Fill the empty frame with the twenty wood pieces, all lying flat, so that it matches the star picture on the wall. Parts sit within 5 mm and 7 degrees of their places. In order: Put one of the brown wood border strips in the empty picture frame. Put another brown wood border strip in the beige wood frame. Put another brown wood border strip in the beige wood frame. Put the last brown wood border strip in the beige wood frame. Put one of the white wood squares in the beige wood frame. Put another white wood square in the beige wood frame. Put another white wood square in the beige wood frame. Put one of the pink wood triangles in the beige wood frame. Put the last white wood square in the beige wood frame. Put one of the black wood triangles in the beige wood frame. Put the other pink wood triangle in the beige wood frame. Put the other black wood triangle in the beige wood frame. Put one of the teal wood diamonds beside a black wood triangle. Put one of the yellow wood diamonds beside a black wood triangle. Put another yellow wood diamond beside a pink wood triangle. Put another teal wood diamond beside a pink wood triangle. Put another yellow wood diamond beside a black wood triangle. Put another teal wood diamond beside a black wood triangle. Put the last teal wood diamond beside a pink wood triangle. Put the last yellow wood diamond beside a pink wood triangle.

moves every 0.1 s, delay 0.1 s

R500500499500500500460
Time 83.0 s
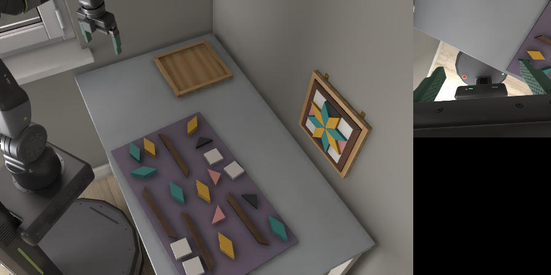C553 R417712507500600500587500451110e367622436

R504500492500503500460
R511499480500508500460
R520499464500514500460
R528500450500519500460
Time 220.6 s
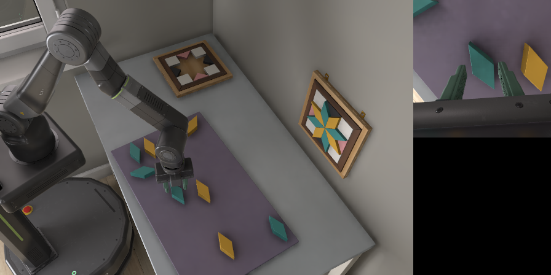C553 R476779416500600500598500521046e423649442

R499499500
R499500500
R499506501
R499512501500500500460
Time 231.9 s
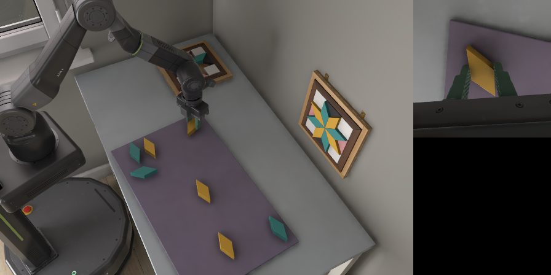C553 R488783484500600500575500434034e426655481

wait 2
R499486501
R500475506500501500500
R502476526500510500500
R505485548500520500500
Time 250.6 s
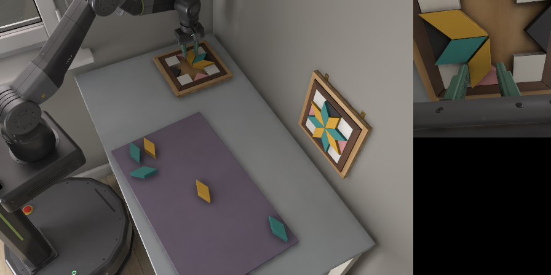C553 R482778573500600500411500454040e416675524

R476497438500494500500
R476499438500494500500
R475500438499494500500
R476500438499495500500
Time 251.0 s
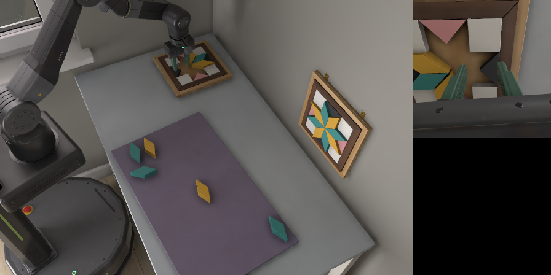C553 R473776549500600501416501446045e411658511

R476499438499495500500
R476499438499494501500
R475499438500494501500
R476499438500494500500
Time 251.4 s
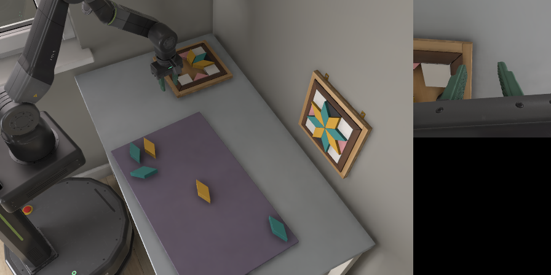C553 R463776522500600500420500440045e407647498

R476499438499494500500
R476500438499494500500
R476500438499495500500
R476499439499495500500
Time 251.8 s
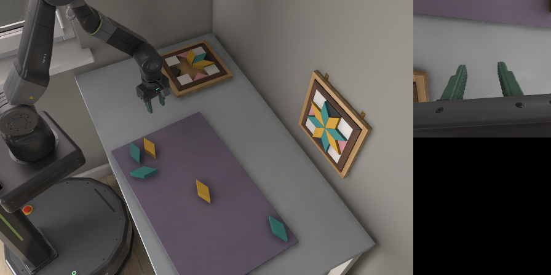C553 R453776495500600501426500432045e403639485

R475499439500494500500
R476500439500494500500
R479501446499495500500
R483503456499496500500
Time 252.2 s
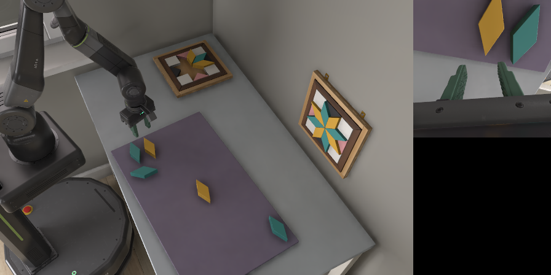C553 R442776468500600501432501427045e401634471

R489506471499497500500
R494509484
R498506494
hold
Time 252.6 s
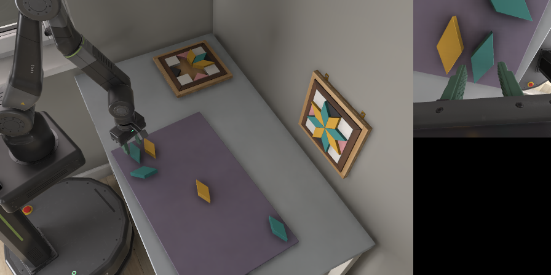C553 R437778454500600501436501424045e403634464

hold
hold
hold
R499500501
hold
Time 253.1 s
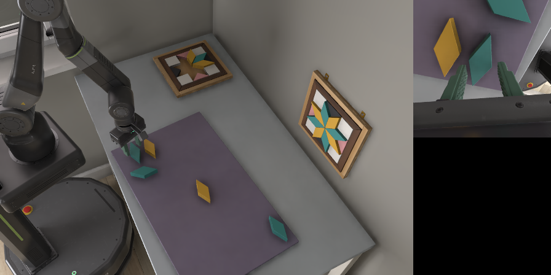C553 R437779454500600500435500424045e403635464

R499500501
hold
hold
R500507500
R501513500500501500460
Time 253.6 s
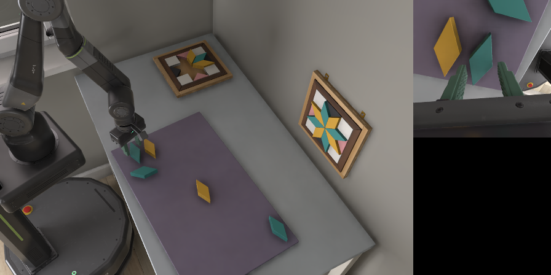C553 R437779454500600500435500424045e403635465

R501510500500501500460
R500503500500501500460
R499499500500500500466
hold
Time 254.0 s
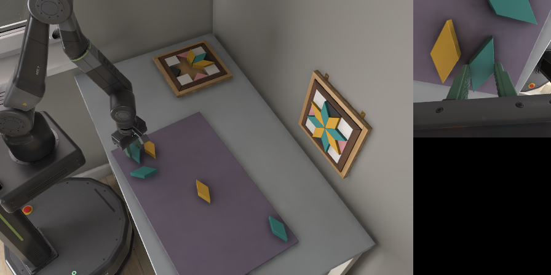C553 R438783454500600500435500424034e408637465

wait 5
R499487502
R501475506
R507477526500498500500
R514486547500495500500
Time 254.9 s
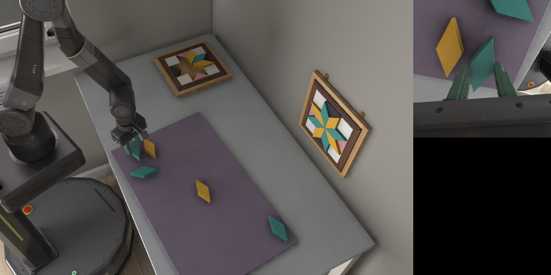C553 R438778455500600500435500424034e402634465

R518494558500494500500
R519498560500494500500
R519500560501494500500
R519500560501494500500
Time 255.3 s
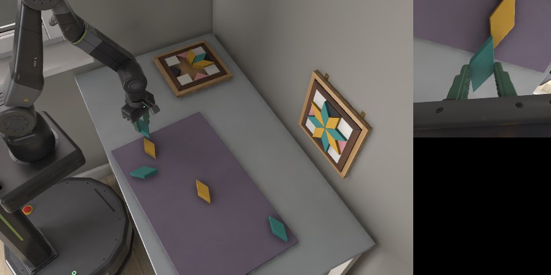C553 R445774478500600499441499419034e399635476

R519500560501494500500
R519500561501494500500
R519500560501494500500
R519500560501494500500
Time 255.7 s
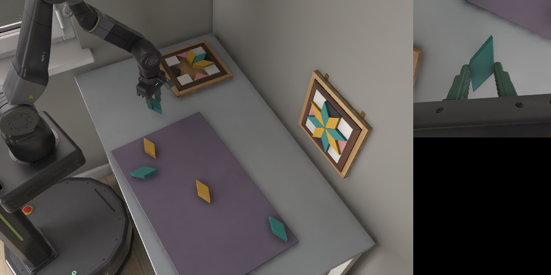C553 R453774504500600500448499414034e402640489

R519499559501494500500
R519499559500493500500
R518500559500493499500
R518500559501494499500
